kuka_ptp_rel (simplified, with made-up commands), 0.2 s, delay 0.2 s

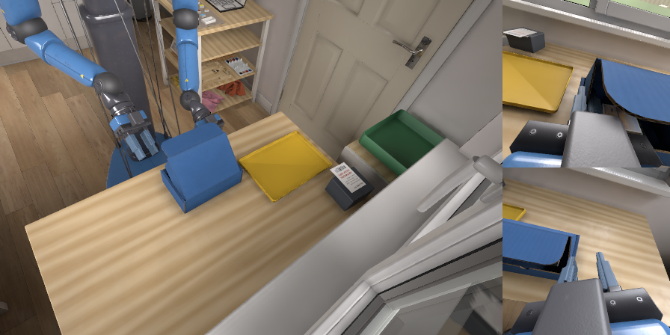R joints -20 -25 113 -30 -34 12, 453 -141 175, 86 3 -51, 23 -92 33, 36. L joints -29 -11 78 -104 -30 116, 509 104 105, 97 2 -23, 3 -100 3, 6. Torso joints 777. Base. Camera 1000 -291 834, -40 46 -79, 61 78 14

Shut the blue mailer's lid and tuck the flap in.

R: PTP_REL {A1 2.08, A2 2.17, A3 2.94, A4 8.03, A5 -7.96, A6 -14.19}
R: GRIP(51.1)
L: GRIP(0.0)
